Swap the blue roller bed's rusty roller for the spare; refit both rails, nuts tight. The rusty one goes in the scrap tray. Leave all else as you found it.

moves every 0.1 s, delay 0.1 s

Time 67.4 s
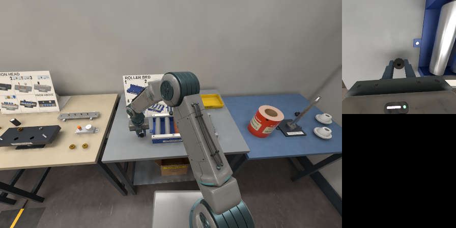C545 R455678375500600500599500510028e506559335

R500509499500500500522
hold
hold
hold
hold
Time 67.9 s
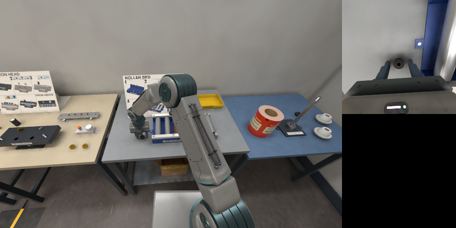C545 R455681375500600500599500510050e505561336

hold
R501494500
R501486500500502500500
R502471501500511500500
R503458503500522500500
R509451507500535500500
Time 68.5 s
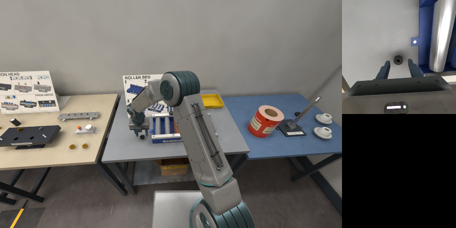C545 R456670376500600500600500494050e507554331

R515452511500544500500
R521463517499550500500
R525477520499552500500
R528490523499553500500e505497499
R530496525500553500500
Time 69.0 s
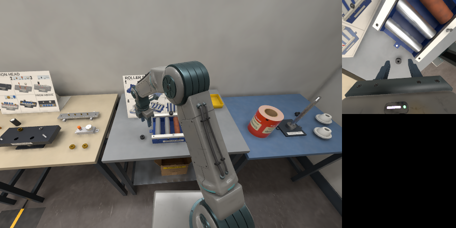C545 R465654383500600500566500425050e509546324

R532499526500554500500
R531500526500553500500
R531500526500553500500
R532501526500553500500
R532500526500553500500
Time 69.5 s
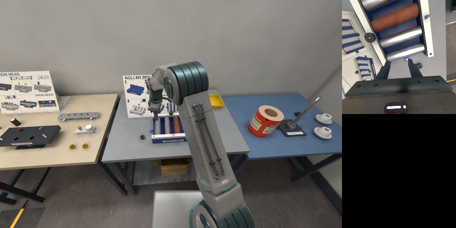C545 R484653398500600500464500407050e509549327

R531500526500553500500
R531500525500553500500
R530501524500550500500
R525500520500542500500
R518500515500531500500e493510506
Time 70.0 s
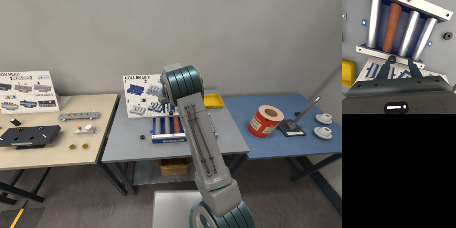C545 R499653411500600500404500470050e509555332

R510500508500517500500e492507502
hold
hold
hold
R500507500e495503500
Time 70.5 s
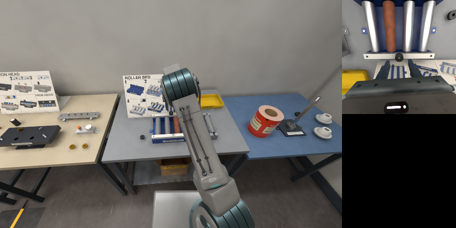C545 R502653413500600500401500485050e507557333

R500514500e490508502
R499520500e487511503
R499521500e487512503
R500519500e491510503
R501515500
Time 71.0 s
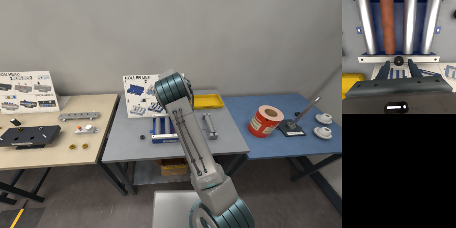C545 R502663413500600500401500485050e501562335

R501508500
R500503500
hold
R500501500500500500460
R500501500500500500460
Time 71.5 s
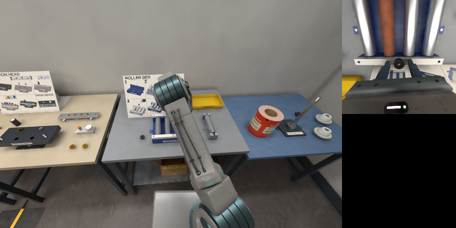C545 R502665413500600500401500485050e501563336

R500500499500500500460
hold
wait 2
R500500500501476500500
R500499500501452500500
R500499500501441500500
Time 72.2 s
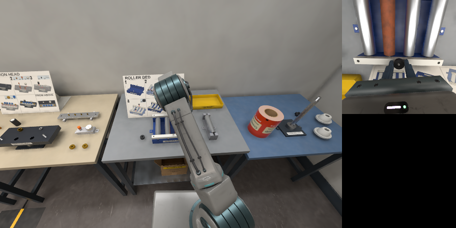C545 R502665413500600500404500473029e502563336

R501499500500440499500
R500499500501440499500
R500499500501440500500
R500499500501440500500
R500499500501440500500
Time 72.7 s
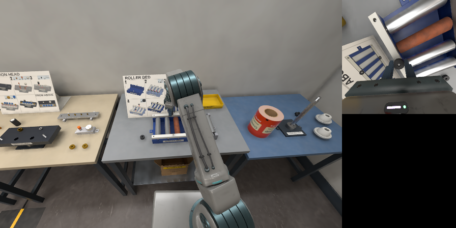C545 R501665413500600500479500402029e511560338

R500499500501440500500
R500499500501440500500
R500499500501440500500
R500499500501440500500
R500499500501440500500
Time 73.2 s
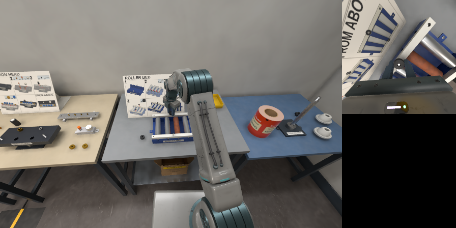C545 R501665413500600499577500437029e520560340

R500499500501440500500
R500499500501440500500e522502504
R500499500501440500500
R500498500500440500500
R500498500500440500500
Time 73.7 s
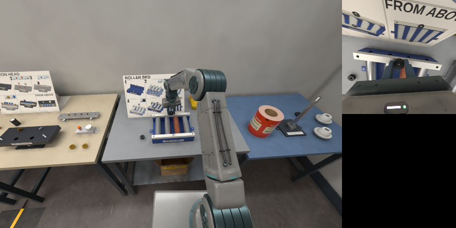C545 R501665413500600500592500540029e530560342

R500498500501440499500
R500498500501440499500
R500498500501440499500
R500498500501440499500
R500498500501440500500
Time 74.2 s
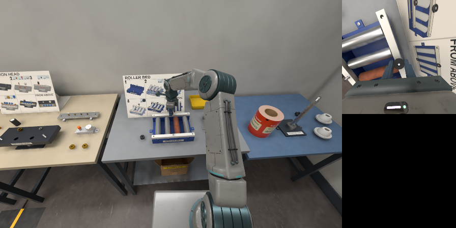C545 R501665412500600500495500600029e541564345

R500498500501440500500
R500498500501440500500
R500498500501440500500e518511505
R500498500501440500500
R500498500501440500500
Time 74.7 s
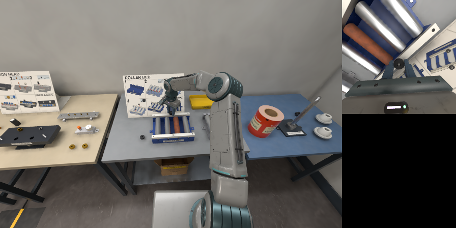C545 R501665412500600500414500551029e547568347

R500498500501441500500
R500498500501445500500
R500498500500464500500
R500498500500486500500
hold
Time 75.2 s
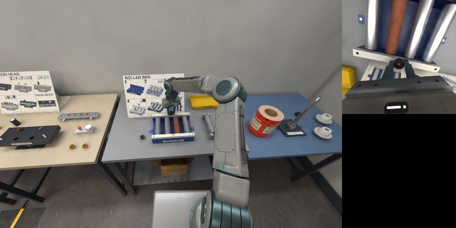C545 R501665412500600500409500458029e554574349

hold
R500498500500502500515
R500498500500507500500
R500498500500527500500
R500501499500547500500
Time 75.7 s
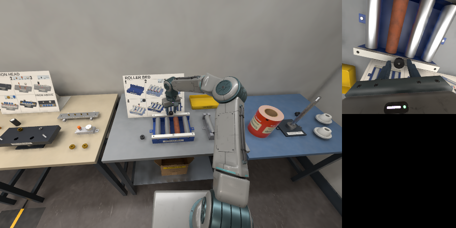C545 R501664413500600500404500473044e552572349

R500501499500558500500e489490496
R500500499500560501500
R501500500500560501500
R500500500499559500500
R500500500499560500500
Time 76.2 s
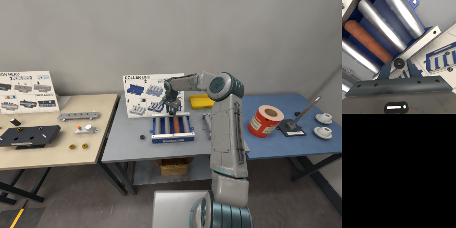C545 R501664413500600500430500572044e545567346

R500500500500560501500
R500499500500559501500
R500500500500559500500
R500500500500560500500
R500500499499560500500
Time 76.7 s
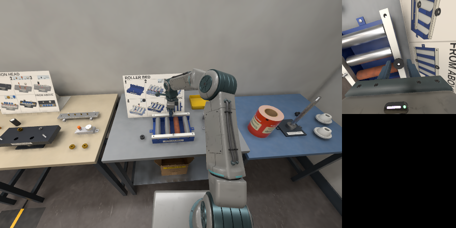C545 R501664413500600501521499598044e538563344

R500499500500560501500
R500500500500559501500e486495496
R500500499499559501500
R501500500499560501500
R500500501500560500500
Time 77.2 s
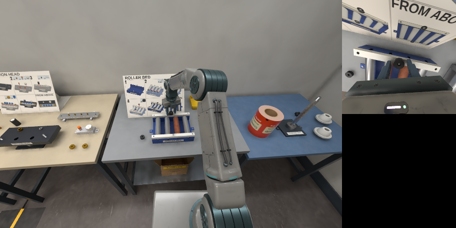C545 R501665413499600500599501516044e528560342

R500500500500559500500
R500499500500559500500
R500500499499560501500
R500500499499560501500
R500500500500559500500
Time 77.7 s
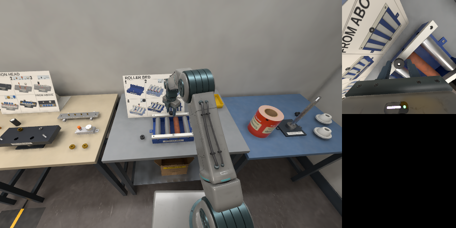C545 R501664413499600500559500419044e518559339

R500500500500559500500
R500501500500559500500
R501501500499560501500
R500500500500560501500e486503497
R500499500500559500500
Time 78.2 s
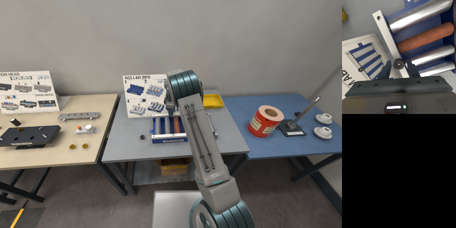C545 R502664413499600500456500410044e509560337

R500500499500559500500
R500500500499560500500
R500501500499556500500
R500500501500535500500
R500500500500513500500
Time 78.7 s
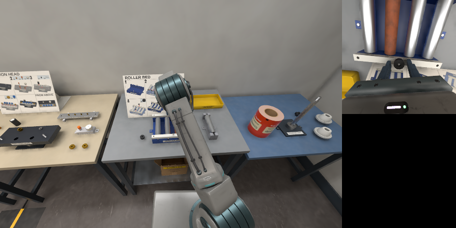C545 R502664413500600500401500483044e501563335

R501500499500502500500
hold
hold
R500500500500498500460
R500500500500493500460
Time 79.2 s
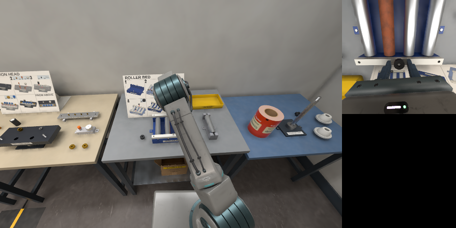C545 R502664413500600500401500484032e501563335

R500499500500473500468
R500499500501453500500
R500499500501442500500
R500499500501440499500
R500499500501440499500
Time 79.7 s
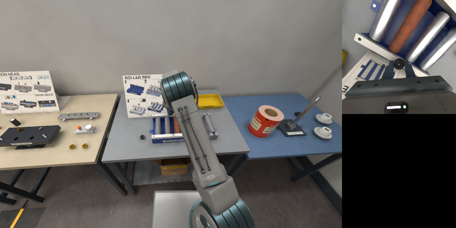C545 R502664413500600500442500418029e507561337

R500499500501441499500
R500499500501441500500
R500499500501440500500
R500499500501440500500
R499499500501440500500
